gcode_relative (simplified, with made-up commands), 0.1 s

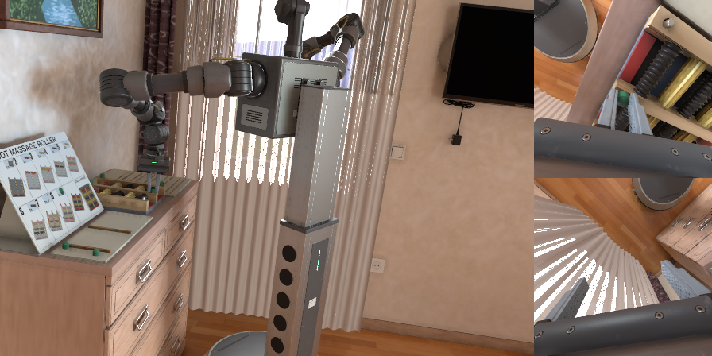R 345 -451 347, 0 0 -100, 0 100 0, 110. L 383 318 67, 1 0 -100, 66 76 0, 17. Base. Camera -1061 1475 601, 60 -76 -24, -76 -64 11

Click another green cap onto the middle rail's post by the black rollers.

T2 G91 G1 X0.0 Y0.0 Z0.0 A0.0 B0.0 C0.0 S0.0
